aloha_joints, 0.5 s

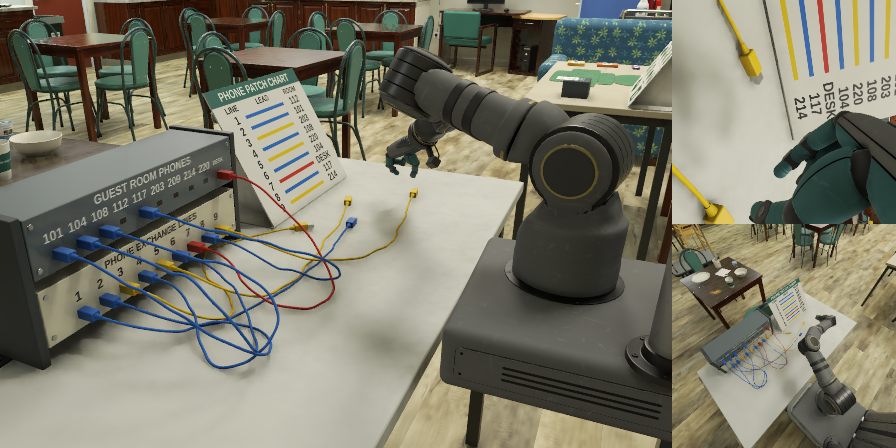R joints 12 73 -66 87 123 50 -132, 430 -471 889, 0 -55 -84, 100 0 0, 14, tips 13 21 105, 13 58 105, 6 37 62. Torso joints 571. Base. Camera 48 768 1312, 37 -84 -39, -91 -40 0
[0.217, 1.267, -1.150, 1.515, 2.143, 0.875, -2.301, 0.17, 0.013, 0.021, 0.105, 0.013, 0.058, 0.105, 0.006, 0.037, 0.062, 0.571, 0.000, 0.000, 0.000]

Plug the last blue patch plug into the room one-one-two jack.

[-0.203, 1.103, -1.213, 1.881, 2.159, 0.843, -2.376, 0.17, 0.013, 0.021, 0.105, 0.013, 0.058, 0.105, 0.006, 0.037, 0.062, 0.572, 0.000, 0.000, 0.000]
